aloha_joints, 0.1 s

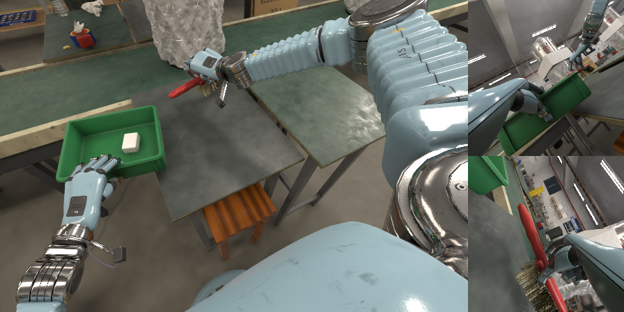R joints 80 63 -96 85 -3 -25 79, 732 -228 884, 41 -30 -86, 84 50 23, 32, tips 16 66 126, 26 114 128, 7 115 128, -10 65 57, -22 62 50. L joints -4 34 -18 121 8 -14 22, 496 117 840, 52 -27 -81, -76 31 -58, 0, tips 17 -79 124, 25 -97 128, 6 -94 126, -11 -93 122, -28 -96 105. Torso joints 352. Camera 123 -34 1299, 51 -27 -82, -46 -89 0
[-0.077, 0.587, -0.308, 2.105, 0.142, -0.245, 0.387, 0.00, 0.017, -0.079, 0.124, 0.025, -0.097, 0.128, 0.006, -0.094, 0.126, -0.011, -0.093, 0.122, -0.028, -0.096, 0.105, 1.390, 1.100, -1.670, 1.484, -0.055, -0.433, 1.382, 0.30, 0.016, 0.066, 0.126, 0.026, 0.114, 0.128, 0.007, 0.115, 0.128, -0.010, 0.065, 0.057, -0.022, 0.062, 0.050, 0.352]

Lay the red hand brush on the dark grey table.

[-0.049, 0.610, -0.419, 2.129, 0.148, -0.226, 0.367, 0.00, 0.017, -0.088, 0.121, 0.023, -0.087, 0.123, 0.006, -0.093, 0.125, -0.011, -0.094, 0.122, -0.028, -0.094, 0.104, 1.386, 1.100, -1.662, 1.480, -0.032, -0.442, 1.362, 0.15, 0.016, 0.081, 0.123, 0.024, 0.100, 0.125, 0.006, 0.101, 0.123, -0.010, 0.065, 0.057, -0.021, 0.062, 0.050, 0.352]
